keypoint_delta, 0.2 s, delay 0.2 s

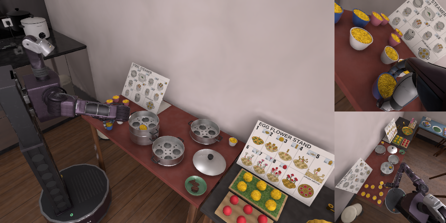R -371 1006 1123, 1 100 0, 44 0 90, 51, tips 13 7 104, 20 71 106, 5 71 105, -9 34 55, -18 33 50. Base. Camera 1044, 3 61 79, 100 -4 0

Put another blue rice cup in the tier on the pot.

R501489501507501516492501483t501517499i499491499m500491498r500500497l501500496 B500500500
